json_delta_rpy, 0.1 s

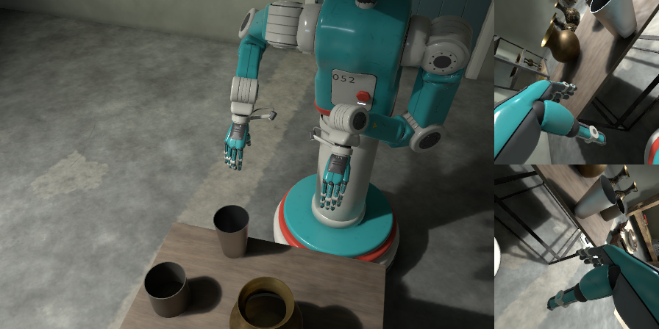R 179 -229 484, -18 0 -98, 98 0 -18, 63, tips 10 -8 81, 14 69 82, 3 70 83, -8 70 80, -19 69 68. L 253 -1 508, -1 0 -100, -100 0 1, 63, tips 10 8 81, 14 -69 82, 3 -70 83, -8 -70 80, -19 -69 68. Camera 868 83 1174, -66 -29 -69, -37 93 -4

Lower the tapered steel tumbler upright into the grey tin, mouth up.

{"right": {"position": {"x": 0.3, "y": -0.3, "z": -7.3}}, "left": {"position": {"x": -0.4, "y": -0.2, "z": -6.9}}}
